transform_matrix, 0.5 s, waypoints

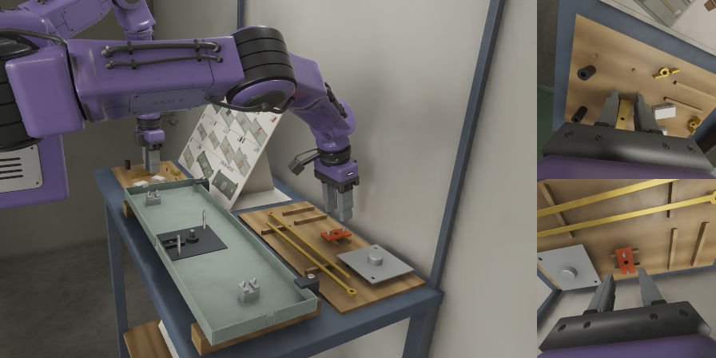R 666 -113 85, 21 -1 -98, 0 100 -1, 42. L 402 457 29, 0 0 -100, 18 -98 0, 29. Base. Camera 92 -778 483, 47 80 -36, 87 -49 5
right matrix: -0.979 0.002 0.206 0.666 0.001 1.000 -0.005 -0.113 -0.206 -0.005 -0.979 0.085; gripper: 0.042
left matrix: 0.985 0.175 0.000 0.402 0.175 -0.985 0.000 0.457 0.000 0.000 -1.000 0.029; gripper: 0.029
base: 0.000 0.000 0.000

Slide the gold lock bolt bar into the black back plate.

right matrix: -0.979 0.003 0.206 0.666 0.001 1.000 -0.006 -0.113 -0.206 -0.005 -0.979 0.085
left matrix: 0.983 0.184 0.000 0.401 0.184 -0.983 0.000 0.457 0.000 0.000 -1.000 0.022; gripper: 0.000
